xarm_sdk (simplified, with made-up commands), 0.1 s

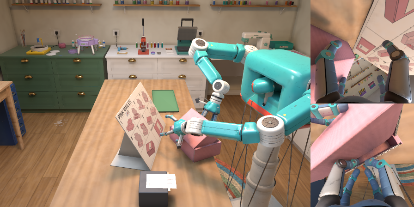R 403 -37 94, 39 17 -90, -84 -33 -43, 22, tips 0 -18 123, 17 0 123, 0 17 123, -17 0 123. L 593 -26 104, 23 -84 -50, 93 34 -15, 124, tips 0 66 123, 66 0 123, 0 -72 122, -66 0 123. Base. Camera 965 1016 773, -24 -87 -43, -97 26 1
right.set_servo_cartesian([403.1, -36.5, 93.5, -154.5, 1.0, -68.3])
right.set_gripper_position(148)
right.move_thumb(0.0, -18.4, 123.4)
right.move_index(16.6, 0.0, 122.6)
right.move_middle(0.0, 16.9, 123.1)
right.move_ring(-17.0, 0.0, 123.2)
left.set_servo_cartesian([593.2, -25.9, 103.8, -163.2, 58.6, 124.6])
left.set_gripper_position(837)
left.move_thumb(0.0, 65.9, 123.3)
left.move_index(66.3, 0.0, 122.8)
left.move_middle(0.0, -71.7, 121.7)
left.move_ring(-66.2, 0.0, 123.1)
base.move(0.0, 0.0, 0.0)

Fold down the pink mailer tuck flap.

right.set_servo_cartesian([405.8, -38.5, 93.2, -155.2, -3.5, -66.6])
right.set_gripper_position(159)
right.move_thumb(0.0, -19.8, 123.5)
right.move_index(16.9, 0.0, 122.7)
right.move_middle(0.0, 17.6, 122.6)
right.move_ring(-17.6, 0.0, 122.7)
left.set_servo_cartesian([590.3, -27.7, 96.6, -164.5, 58.6, 122.6])
left.set_gripper_position(847)
left.move_thumb(0.0, 65.8, 123.4)
left.move_index(66.2, 0.0, 122.8)
left.move_middle(0.0, -78.7, 118.2)
left.move_ring(-66.4, 0.0, 123.0)
base.move(-0.1, 0.0, 0.0)
